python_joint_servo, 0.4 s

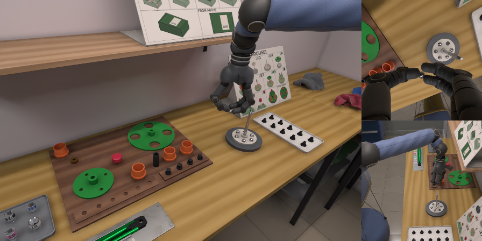R joints 141 26 -128 94 -75 44 -95, 772 -187 164, -1 1 -100, -45 -89 0, 4, tips 0 -15 159, 15 8 159, -15 15 160. Torso joints 361. Base. Camera 262 327 574, 71 -43 -55, -48 -87 6
arm.servo_j([2.454, 0.450, -2.240, 1.649, -1.316, 0.765, -1.651])
arm.gripper.move(0.004)
arm.move_thumb(0.000, -0.015, 0.159)
arm.move_index(0.015, 0.008, 0.159)
arm.move_middle(-0.015, 0.015, 0.160)
torso.move(0.361)
base.move(0.000, 0.000, 0.000)

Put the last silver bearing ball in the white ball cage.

arm.servo_j([2.527, 0.499, -2.404, 1.604, -1.302, 0.795, -1.751])
arm.gripper.move(0.000)
arm.move_thumb(0.000, -0.013, 0.157)
arm.move_middle(-0.015, 0.011, 0.158)
torso.move(0.360)
